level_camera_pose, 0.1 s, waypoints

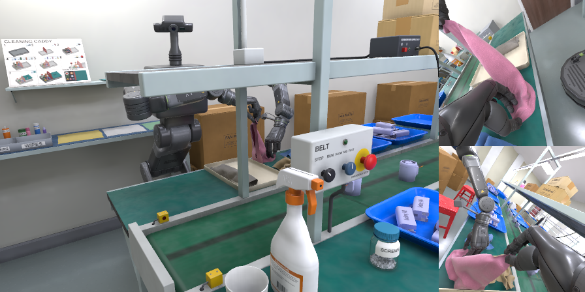R 142 243 1281, 42 91 8, 89 -42 18, 0, tips 15 39 126, 25 50 126, 7 50 126, -10 43 56, -22 42 51. L 231 446 1388, 0 100 -1, 60 0 80, 20, tips 15 -20 125, 23 -61 125, 7 -50 125, -10 -40 66, -22 -40 59. Base. Camera 461, -1 27 96, 100 5 0
R535561570542591508589458518000t500500500i500500500m500500500r500500500l500500500 L558611597500600499560500580020t500500500i500500500m500500500r500500500l500500500 B500500500

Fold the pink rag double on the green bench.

R536561570540591508589459517000t502522492i497490496m499491496 L558612598500600500560500580000t501480496i499507498m499507496r500500497l501500498 B500501500
